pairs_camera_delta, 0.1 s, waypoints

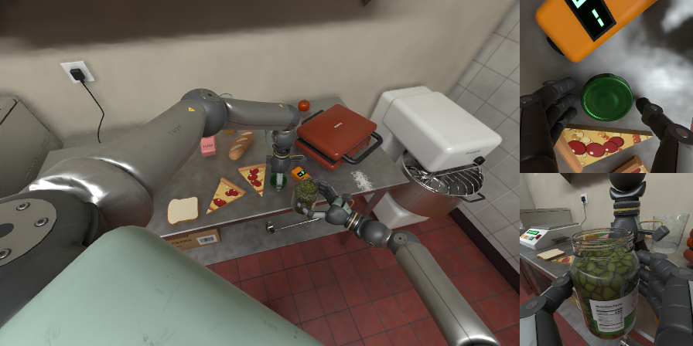R 163 75 754, -78 -46 41, 62 -61 49, 76, tips 0 -48 145, 23 45 147, 0 46 146, -23 46 146. L 76 24 904, -1 63 78, -5 77 -63, 80, tips 0 49 145, 23 -48 146, 0 -49 146, -23 -48 147. Camera 1523, 0 -62 -78

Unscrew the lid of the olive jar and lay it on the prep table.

R: position x=+0 y=-2 z=-2 rotation rx=+0.2 ry=-0.1 rz=+0.2 grip=-14 thumb thumb_x=+0 thumb_y=+36 thumb_z=-8 index index_x=+0 index_y=-20 index_z=-2 middle middle_x=+0 middle_y=-20 middle_z=-2 ring ring_x=+0 ring_y=-20 ring_z=-2 | L: position x=+0 y=-16 z=-20 rotation rx=+0.1 ry=+0.2 rz=+0.0 grip=-1 thumb thumb_x=+0 thumb_y=+0 thumb_z=+0 index index_x=+0 index_y=+0 index_z=+0 middle middle_x=+0 middle_y=+0 middle_z=+0 ring ring_x=+0 ring_y=+0 ring_z=+0
